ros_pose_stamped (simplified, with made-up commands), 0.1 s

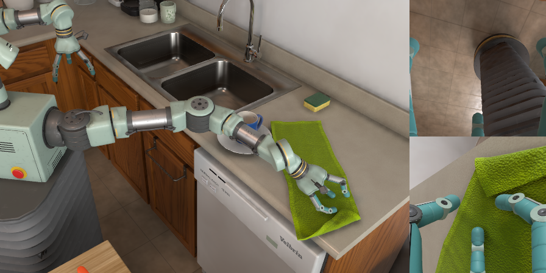R 23 -1003 32, -3 -78 -62, 3 62 -78, 50, tips 0 -33 146, 29 16 147, -28 16 147. L 489 -14 130, 0 0 -100, 0 -100 0, 142, tips 0 82 147, 71 -41 147, -71 -41 147. Camera -858 -703 936, 78 9 -62, 12 -99 1
right_pose: {position: {x: 0.0227, y: -1.0027, z: 0.0320}, orientation: {x: -0.021, y: -0.900, z: 0.435, w: 0.007}}
right_gripper: {position: 0.0498}
right_thumb: {thumb_x: 0.0000, thumb_y: -0.0330, thumb_z: 0.1464}
right_index: {index_x: 0.0286, index_y: 0.0164, index_z: 0.1466}
right_middle: {middle_x: -0.0283, middle_y: 0.0163, middle_z: 0.1469}
left_pose: {position: {x: 0.4885, y: -0.0139, z: 0.1299}, orientation: {x: -1.000, y: -0.001, z: 0.001, w: 0.001}}
left_gripper: {position: 0.1421}
left_thumb: {thumb_x: 0.0000, thumb_y: 0.0820, thumb_z: 0.1466}
left_index: {index_x: 0.0711, index_y: -0.0410, index_z: 0.1465}
left_middle: {middle_x: -0.0711, middle_y: -0.0410, middle_z: 0.1465}

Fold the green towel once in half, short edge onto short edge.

right_pose: {position: {x: -0.0129, y: -1.0099, z: 0.0321}, orientation: {x: -0.020, y: -0.900, z: 0.436, w: 0.007}}
right_gripper: {position: 0.0500}
right_thumb: {thumb_x: 0.0000, thumb_y: -0.0335, thumb_z: 0.1471}
right_index: {index_x: 0.0284, index_y: 0.0162, index_z: 0.1465}
right_middle: {middle_x: -0.0281, middle_y: 0.0164, middle_z: 0.1469}
left_pose: {position: {x: 0.4888, y: -0.0139, z: 0.1297}, orientation: {x: -1.000, y: -0.001, z: 0.001, w: 0.000}}
